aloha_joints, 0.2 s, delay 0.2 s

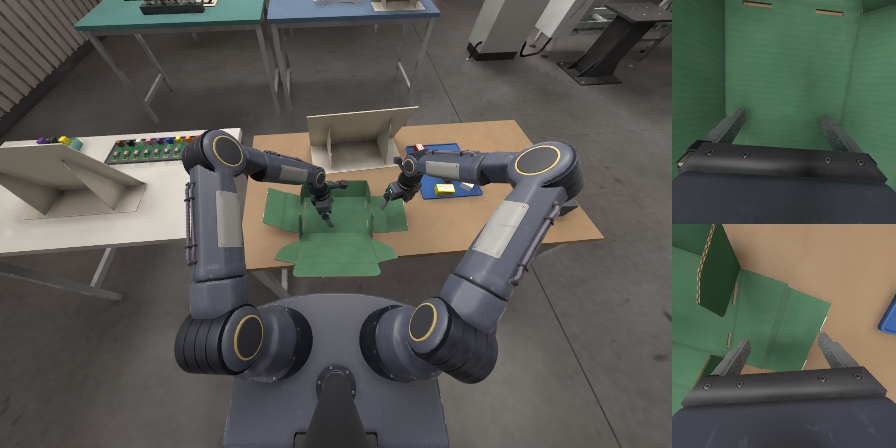R joints 24 56 27 86 -51 49 4, 542 -228 60, 4 10 -99, 39 -92 -8, 98. L joints 0 68 15 82 -33 36 -55, 528 20 17, 0 -26 -97, -100 -1 0, 110. Torso joints 579. Base. Head 0 60. Camera 39 -1 776, 50 0 -87, 0 -100 0
[-0.008, 1.187, 0.258, 1.427, -0.581, 0.626, -0.961, 1.00, 0.428, 0.978, 0.468, 1.495, -0.888, 0.857, 0.071, 0.89, 0.579, 0.000, 0.000, 0.000, 0.001, 1.050]

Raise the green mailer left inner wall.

[-0.008, 1.199, 0.251, 1.426, -0.585, 0.612, -0.958, 1.00, 0.352, 1.025, 0.321, 1.488, -0.866, 0.792, 0.453, 1.00, 0.579, 0.000, 0.000, 0.000, 0.001, 1.050]
